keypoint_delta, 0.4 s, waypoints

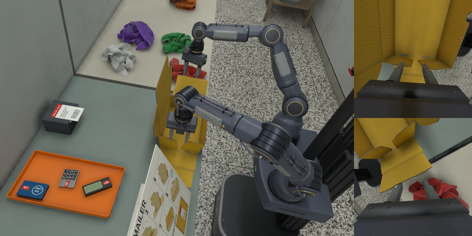R 167 854 1086, -4 98 -20, -84 8 53, 56. L 106 868 694, 0 100 1, 99 1 -15, 51. Base. Camera 958, 8 73 68, 99 -11 0

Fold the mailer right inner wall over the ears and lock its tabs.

R500483481484485461511503490 L498516501508499497499502499 B500500500
